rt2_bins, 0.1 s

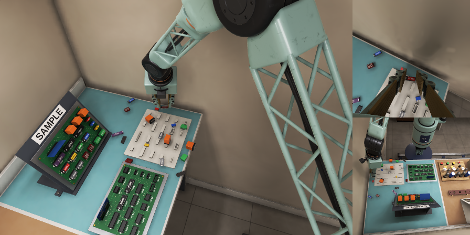R 689 -557 72, 10 -31 -95, -95 -33 0, 36. Camera 388 162 907, 20 -60 -77, -95 -31 -1

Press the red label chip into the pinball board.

0 141 139 130 120 125 127 207
